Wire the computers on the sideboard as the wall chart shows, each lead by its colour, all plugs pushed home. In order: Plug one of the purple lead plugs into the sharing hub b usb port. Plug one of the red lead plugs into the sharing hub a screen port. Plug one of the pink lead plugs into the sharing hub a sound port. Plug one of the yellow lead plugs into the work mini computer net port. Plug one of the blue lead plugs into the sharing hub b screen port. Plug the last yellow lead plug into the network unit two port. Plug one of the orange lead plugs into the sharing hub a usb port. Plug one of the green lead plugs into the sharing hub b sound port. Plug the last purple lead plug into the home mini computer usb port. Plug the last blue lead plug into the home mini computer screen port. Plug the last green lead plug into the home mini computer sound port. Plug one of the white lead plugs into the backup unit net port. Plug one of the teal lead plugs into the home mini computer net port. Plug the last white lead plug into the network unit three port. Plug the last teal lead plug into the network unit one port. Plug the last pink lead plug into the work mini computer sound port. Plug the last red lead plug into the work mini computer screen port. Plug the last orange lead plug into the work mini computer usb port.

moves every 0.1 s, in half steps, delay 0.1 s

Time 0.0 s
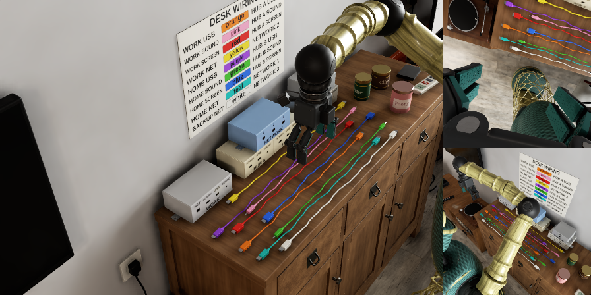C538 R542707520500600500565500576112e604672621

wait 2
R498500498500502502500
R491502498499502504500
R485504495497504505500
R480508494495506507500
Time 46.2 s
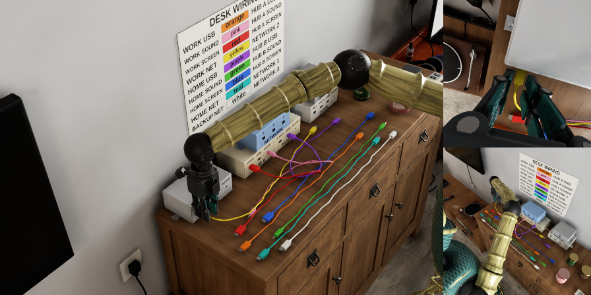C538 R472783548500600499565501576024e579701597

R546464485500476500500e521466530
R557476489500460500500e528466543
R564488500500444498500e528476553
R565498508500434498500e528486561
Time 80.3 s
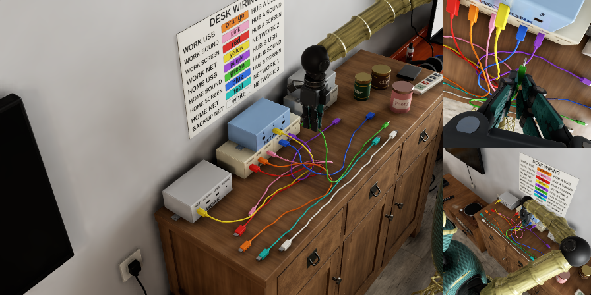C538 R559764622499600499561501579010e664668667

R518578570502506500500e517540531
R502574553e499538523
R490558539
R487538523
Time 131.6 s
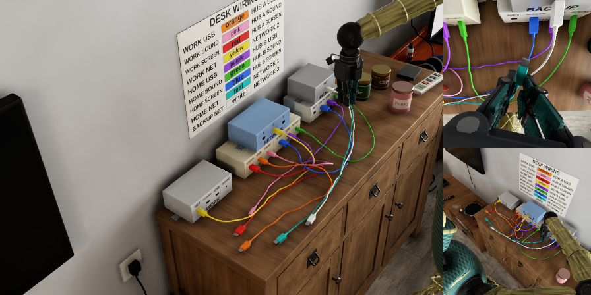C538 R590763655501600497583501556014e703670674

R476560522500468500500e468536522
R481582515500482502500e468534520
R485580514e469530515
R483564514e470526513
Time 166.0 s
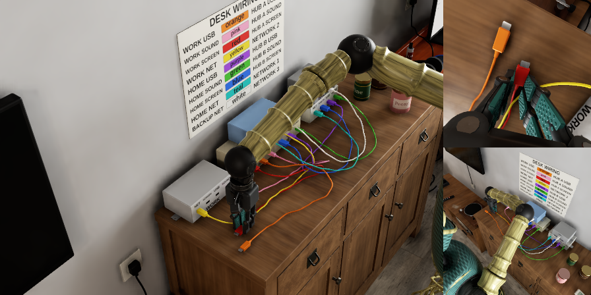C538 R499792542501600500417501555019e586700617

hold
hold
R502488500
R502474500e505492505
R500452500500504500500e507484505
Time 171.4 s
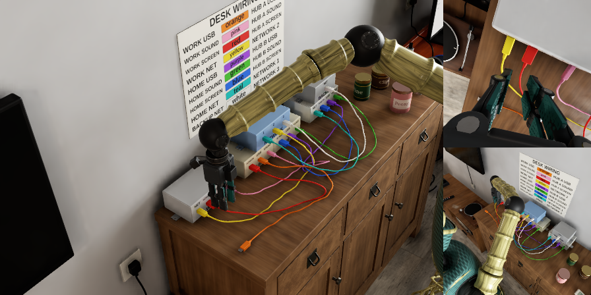C538 R486776550503600498552501585029e587684602

R531500456500428502500e501506512
R531502454498428500521e499512513
R531502454498428498500e496516511
R531502454498428500500e496514509
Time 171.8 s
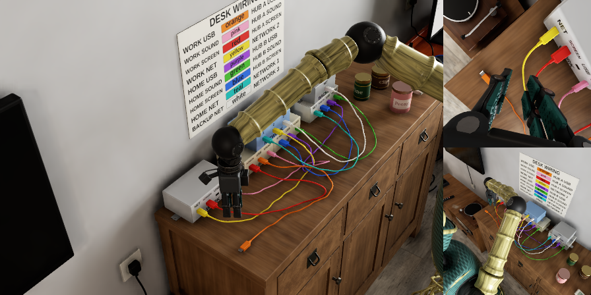C538 R493775540501600498502502600035e588684605

R529502455498430500500e495516507
R529502455498430500500e493518506
R529502456498434500500e493516504
R525502464498442500500e495514503
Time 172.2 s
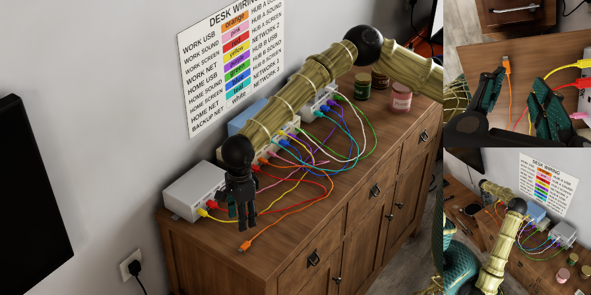C538 R499775530501600498450503587050e587688606

R518500471500456500500e494514501
R512500483500472500500
R506500490
hold
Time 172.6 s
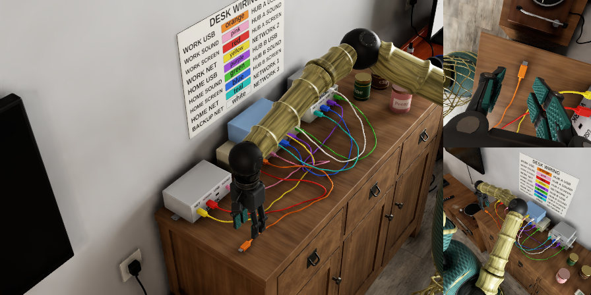C538 R503776524501600498424502565050e586690607

R500500500500500500500
hold
R500502502500500500478
R501514504
R500530508
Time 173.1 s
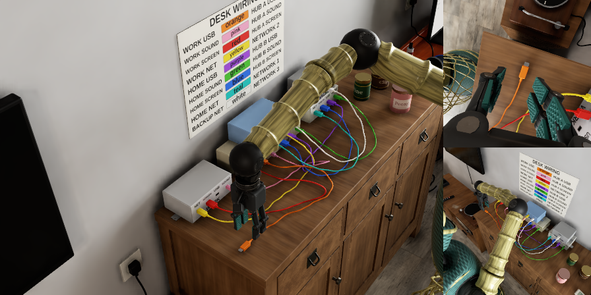C538 R503776523501600497423503564049e586690607

R497548513502502500500
R497560515502502502500e491526504
R498556511502500502500e491526504
R500542508e492520502
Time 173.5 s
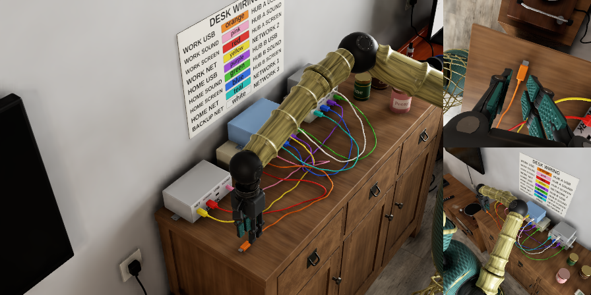C538 R503786526501600498424502564028e585694608

R499528504e494512499
R500518500e496508499
R500508500e498504500
hold
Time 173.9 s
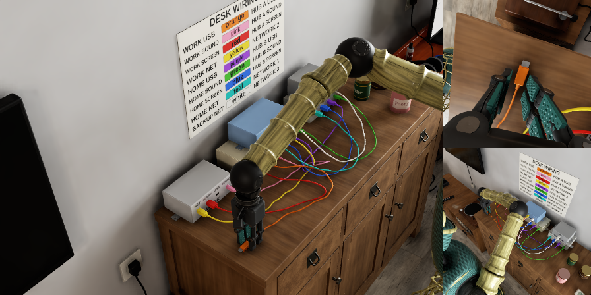C538 R503793527501600499423501564028e583697608

hold
R500498500500500500472
hold
hold
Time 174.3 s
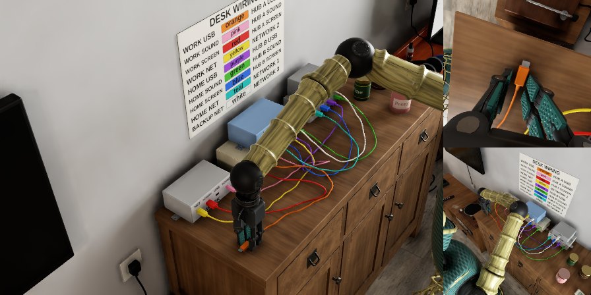C538 R503793527501600499423501564025e583698608

hold
hold
hold
R502490500
R502474500
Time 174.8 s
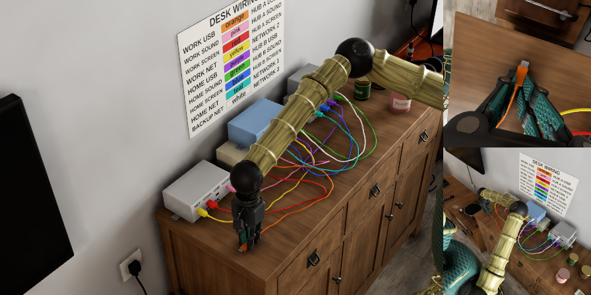C538 R503793527501600499423501564015e583698608

R502452502500504500500
R501440506500510500500e513472505
R498442517500524500500
R494454528500538498500
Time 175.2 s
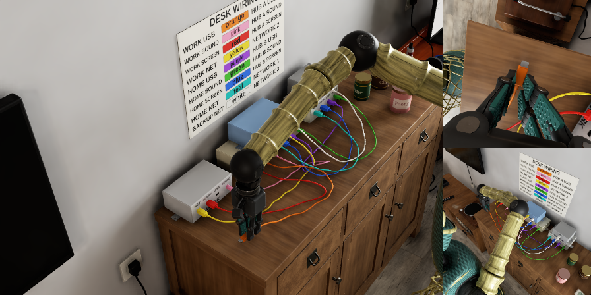C538 R503782528501600499427501569015e586692608

R492472537500554498500e517474511
R492488545500566500500e517476512
R491498549500570500500e517476511
R491498549500572498500e516476507
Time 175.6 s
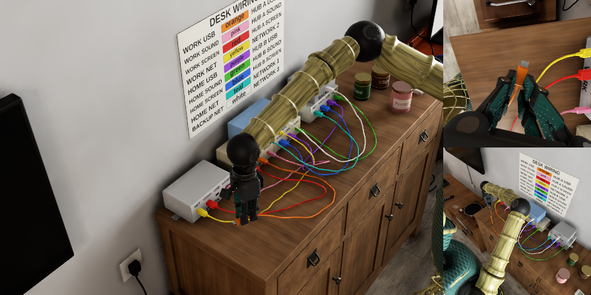C538 R501777537501600499463502593015e589686611

R489498550500572498500e515476505
R489498550500572500500e515476503
R491498549500572500500e515476503
R491498549500570498500e512478499
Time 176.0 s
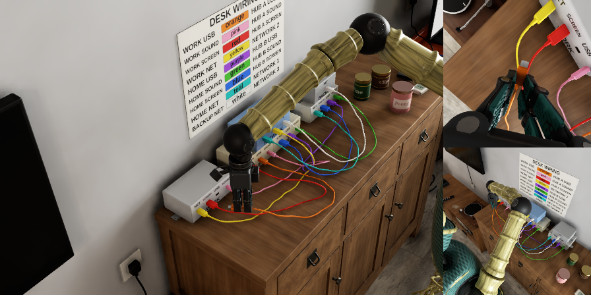C538 R499777547501600498517502599015e593681612

R488504548502564498500e508486498
R485512542502554500500e504494499
R482522537502538500500
R480528529500522500500
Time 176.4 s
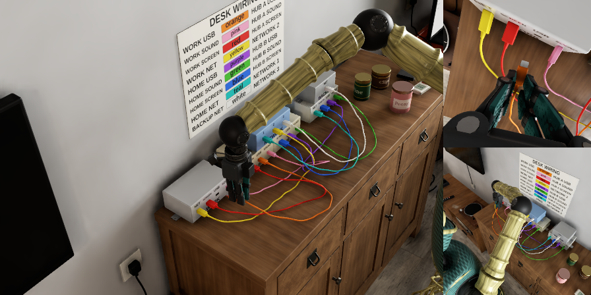C538 R496779557501600498558501581015e594678612

R484524520500510500500
R489516513
R495506505
hold
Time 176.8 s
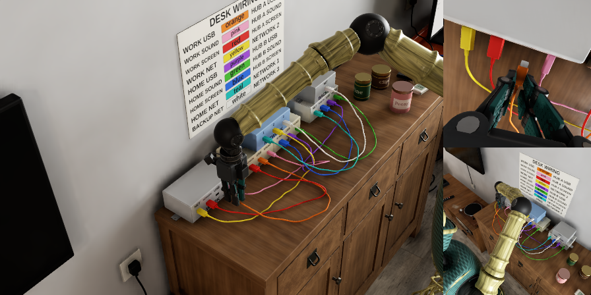C538 R493784561502600498564501577015e593681612

hold
R484508504500502502500
R473514508502502502500
R477512507
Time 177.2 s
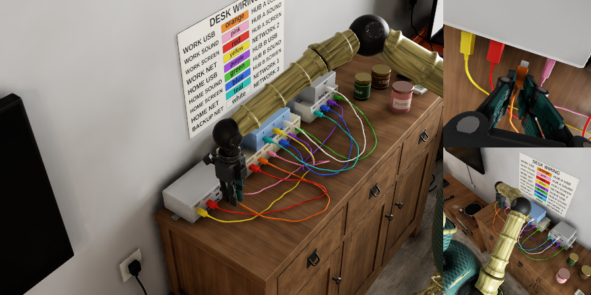C538 R491785562501600498565501576015e592682611

R485504507
R490498510
R488498511
R485500514e495514505
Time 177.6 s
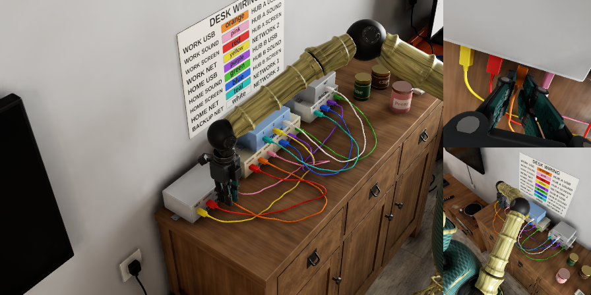C538 R488786564501600498564501576015e590685610

R481500515
hold
R490500509
R492502508501500504500
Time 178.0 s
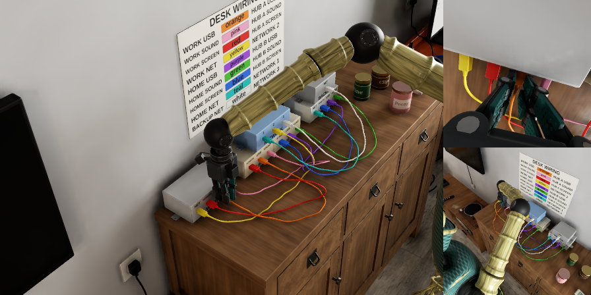C538 R486786565502600498565500576015e589687610

hold
hold
R495500503
R500500500500500502510
hold
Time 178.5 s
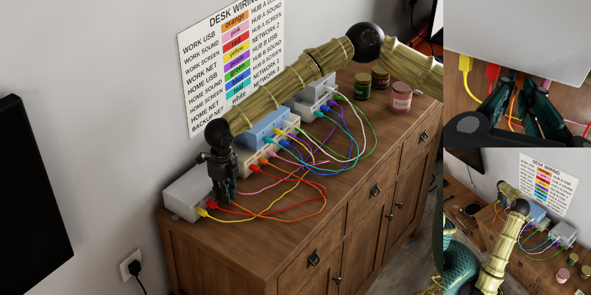C538 R486786565502600498565500576015e589687610

R502500498
R502500498
R502498498
R503490497
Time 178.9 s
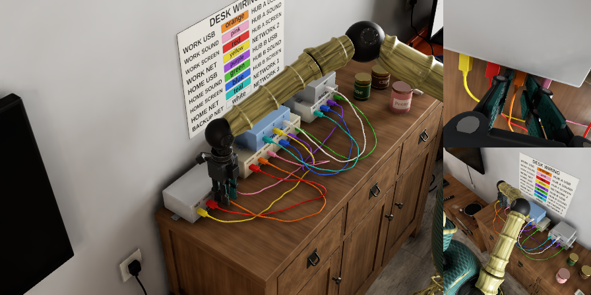C538 R486786565501600498565501576025e589686610

R507476494
R521458483
R535442472500498498500e525458502
R550424458e535444502
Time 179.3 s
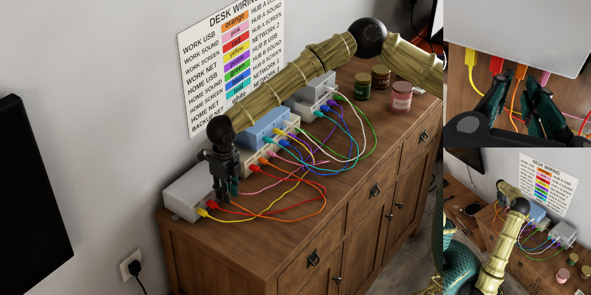C538 R488781563501600498565501576025e591682610

R562412449e544430496
R571406443500500500500e550424493
R574408438498500500540e551428490
R572418438498500498540e549436489
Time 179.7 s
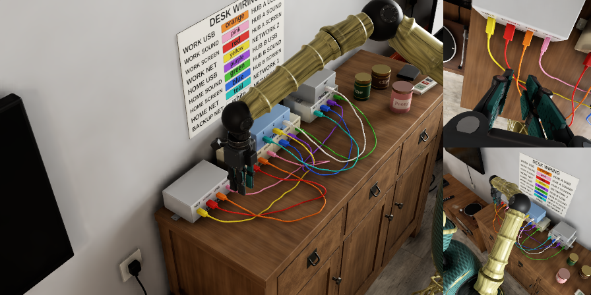C538 R501763553501600498564501577025e601668609

R567432444498500498540e543446490
R553452455500498498529e529462493
R535470472e518478496
R515486486e508492498
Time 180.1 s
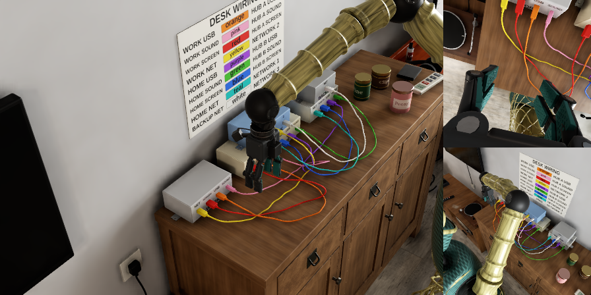C538 R515748541500600498564502577080e610655607

Re502500500
hold
hold
hold
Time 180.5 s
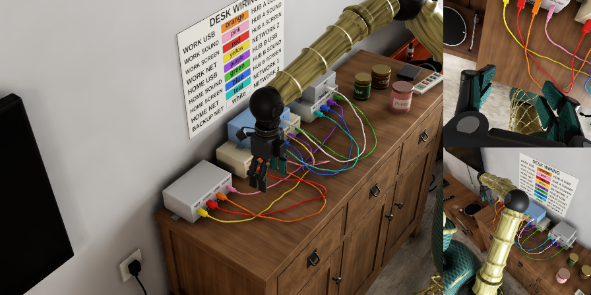C538 R517746539501600498564501577080e611654607

hold
hold
hold
hold
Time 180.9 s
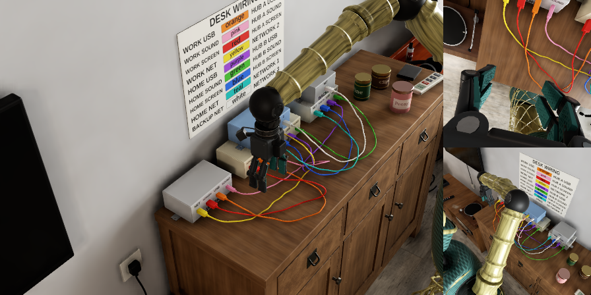C538 R517746539501600498564501577080e611654607

hold
hold
hold
hold
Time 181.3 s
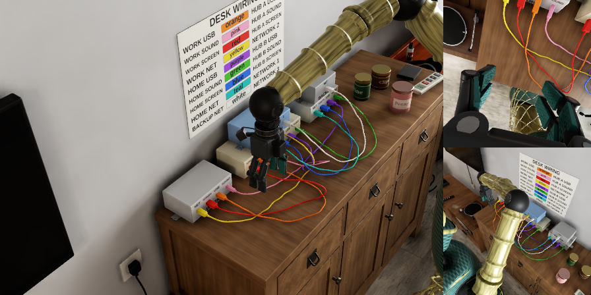C538 R517746539501600498564501577080e611654607

done
